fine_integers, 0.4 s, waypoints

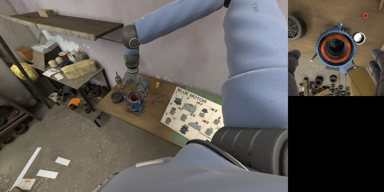R 595 -125 203, -1 3 -100, -63 -78 -2, 152, tips 0 -91 176, 15 90 178, -15 89 178. Base. Head -20 49. Camera 130 -32 712, 61 -22 -76, -34 -94 0
59546,-12546,20286,-29356,10371,274,15230,0,-9118,17643,1517,9012,17773,-1517,8937,17787,0,0,0,-3446,8545

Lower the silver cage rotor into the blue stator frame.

59868,-12450,21151,-29384,10386,234,13924,0,-8007,17627,1517,7866,17769,-1517,7916,17787,26,-14,2,-3432,8529
